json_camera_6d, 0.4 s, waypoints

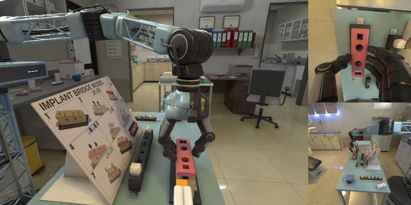R 85 134 471, 0 96 29, -99 -3 10, 41, tips 0 -35 176, 30 29 178, 0 29 178, -30 29 178. Camera 1224, -1 -96 -29
{"arm": {"position": [0.085, 0.134, 0.471], "rotation": [-0.110, 0.290, -0.951, -0.994, -0.035, 0.105], "gripper": 0.041, "thumb": [0.000, -0.035, 0.176], "index": [0.030, 0.029, 0.178], "middle": [0.000, 0.029, 0.178], "ring": [-0.030, 0.029, 0.178]}}

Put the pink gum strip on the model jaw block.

{"arm": {"position": [0.085, 0.142, 0.473], "rotation": [-0.111, 0.294, -0.949, -0.994, -0.040, 0.103], "gripper": 0.026, "thumb": [0.000, -0.022, 0.173], "index": [0.030, 0.022, 0.176], "middle": [0.000, 0.023, 0.176], "ring": [-0.030, 0.022, 0.176]}}
